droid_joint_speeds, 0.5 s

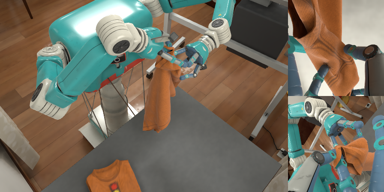R joints 107 49 -39 76 -58 85 -9, 444 -54 1329, 8 78 -62, -15 -60 -78, 0, tips 0 -3 123, 75 0 122, 0 4 127, -84 0 118. L joints 109 60 -85 99 -2 34 53, 457 -7 1201, -1 -97 -25, 85 12 -51, 39, tips 0 25 123, 93 0 111, 0 -27 123, -93 0 111. Torso joints 382. Base. Camera 800 -471 1841, -43 39 -81, 68 74 0

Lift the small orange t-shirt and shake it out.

[0.00, 0.00, 0.00, 0.00, 0.00, 0.00, 0.00, 1.00, 0.000, 0.000, 0.000, 0.000, 0.000, 0.000, 0.000, 0.000, 0.000, 0.000, 0.000, 0.000, 0.00, 0.00, 0.00, 0.00, 0.00, 0.00, 0.00, 0.83, 0.000, -0.016, 0.000, 0.000, 0.000, 0.000, 0.000, 0.014, 0.000, 0.000, 0.000, 0.000, 0.000, 0.000, 0.000, 0.000]
